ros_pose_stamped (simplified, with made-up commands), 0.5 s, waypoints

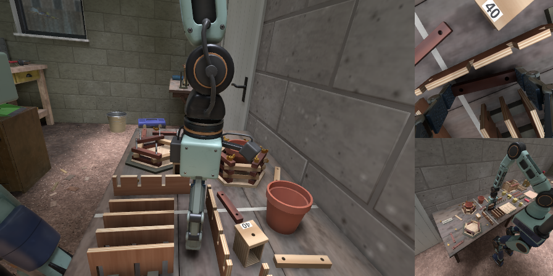R 426 57 34, 0 0 -100, -16 -99 0, 99. Base. Camera 379 -252 334, 16 91 -38, 99 -14 8
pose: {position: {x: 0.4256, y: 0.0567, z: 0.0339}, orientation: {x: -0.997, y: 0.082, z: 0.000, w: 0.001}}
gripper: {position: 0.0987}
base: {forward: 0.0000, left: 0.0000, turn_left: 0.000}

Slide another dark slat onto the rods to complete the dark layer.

pose: {position: {x: 0.4222, y: 0.0904, z: 0.1270}, orientation: {x: -0.997, y: 0.076, z: -0.002, w: 0.003}}
gripper: {position: 0.0899}
base: {forward: -0.0001, left: 0.0001, turn_left: 0.000}
